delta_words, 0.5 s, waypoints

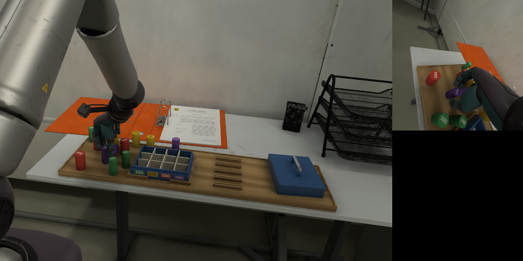R -223 477 811, 0 100 0, -63 0 78, 34, tips 15 22 125, 24 71 125, 6 71 126, -10 40 66, -21 39 60. Base. Camera 538, 4 44 90, 100 -8 0

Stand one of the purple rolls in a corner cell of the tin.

R right 0 tipaway 0 close 30t500510500i500489500m500488500r500500500l500500500 B500500500
